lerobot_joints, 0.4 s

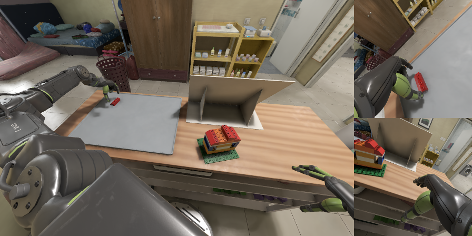R joints -13 57 12 132 -110 53 -166, 391 -240 73, 15 39 -91, 91 31 29, 96, tips 15 -12 123, 21 106 124, 4 106 125, -13 107 122, -28 104 102. L joints 122 97 -125 65 100 -50 -19, 376 715 60, 1 0 -100, -96 -27 -1, 51, tips 15 -2 125, 15 -92 125, 6 -44 74, -10 -40 66, -22 -39 59. Torso joints 341. Base. Head 33 47. Camera 86 45 509, 57 37 -73, 55 -84 0
{"right_j1.pos": -12.9, "right_j2.pos": 57.0, "right_j3.pos": 12.3, "right_j4.pos": 132.1, "right_j5.pos": -110.0, "right_j6.pos": 52.9, "right_j7.pos": -166.2, "right_grip.pos": 100, "right_thumb_x.pos": 15.0, "right_thumb_y.pos": -12.0, "right_thumb_z.pos": 123.1, "right_index_x.pos": 21.1, "right_index_y.pos": 105.7, "right_index_z.pos": 124.2, "right_middle_x.pos": 4.0, "right_middle_y.pos": 106.3, "right_middle_z.pos": 125.3, "right_ring_x.pos": -12.5, "right_ring_y.pos": 106.7, "right_ring_z.pos": 121.6, "right_little_x.pos": -28.2, "right_little_y.pos": 104.4, "right_little_z.pos": 102.2, "left_j1.pos": 122.0, "left_j2.pos": 96.9, "left_j3.pos": -124.9, "left_j4.pos": 65.5, "left_j5.pos": 99.6, "left_j6.pos": -49.6, "left_j7.pos": -19.3, "left_grip.pos": 53, "left_thumb_x.pos": 15.0, "left_thumb_y.pos": -1.8, "left_thumb_z.pos": 124.5, "left_index_x.pos": 14.9, "left_index_y.pos": -91.6, "left_index_z.pos": 125.2, "left_middle_x.pos": 6.3, "left_middle_y.pos": -43.5, "left_middle_z.pos": 74.3, "left_ring_x.pos": -9.8, "left_ring_y.pos": -40.0, "left_ring_z.pos": 65.8, "left_little_x.pos": -21.8, "left_little_y.pos": -39.4, "left_little_z.pos": 59.3, "t1.pos": 340.9, "forward.pos": 0.0, "left.pos": 0.0, "turn_left.pos": 0.0, "pan.pos": 33.4, "tilt.pos": 46.9}

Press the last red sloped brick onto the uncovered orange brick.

{"right_j1.pos": -12.9, "right_j2.pos": 57.0, "right_j3.pos": 12.2, "right_j4.pos": 132.1, "right_j5.pos": -110.0, "right_j6.pos": 52.9, "right_j7.pos": -166.2, "right_grip.pos": 100, "right_thumb_x.pos": 14.9, "right_thumb_y.pos": -12.0, "right_thumb_z.pos": 123.1, "right_index_x.pos": 21.1, "right_index_y.pos": 105.6, "right_index_z.pos": 124.3, "right_middle_x.pos": 3.9, "right_middle_y.pos": 106.3, "right_middle_z.pos": 125.3, "right_ring_x.pos": -12.6, "right_ring_y.pos": 106.7, "right_ring_z.pos": 121.6, "right_little_x.pos": -28.2, "right_little_y.pos": 104.3, "right_little_z.pos": 102.2, "left_j1.pos": 120.7, "left_j2.pos": 97.0, "left_j3.pos": -127.6, "left_j4.pos": 65.1, "left_j5.pos": 103.0, "left_j6.pos": -46.3, "left_j7.pos": -21.8, "left_grip.pos": 52, "left_thumb_x.pos": 14.8, "left_thumb_y.pos": -1.9, "left_thumb_z.pos": 124.5, "left_index_x.pos": 14.8, "left_index_y.pos": -91.8, "left_index_z.pos": 125.2, "left_middle_x.pos": 6.3, "left_middle_y.pos": -43.5, "left_middle_z.pos": 74.4, "left_ring_x.pos": -9.8, "left_ring_y.pos": -39.9, "left_ring_z.pos": 65.8, "left_little_x.pos": -21.3, "left_little_y.pos": -39.4, "left_little_z.pos": 58.6, "t1.pos": 340.9, "forward.pos": 0.0, "left.pos": 0.0, "turn_left.pos": 0.0, "pan.pos": 33.3, "tilt.pos": 46.9}
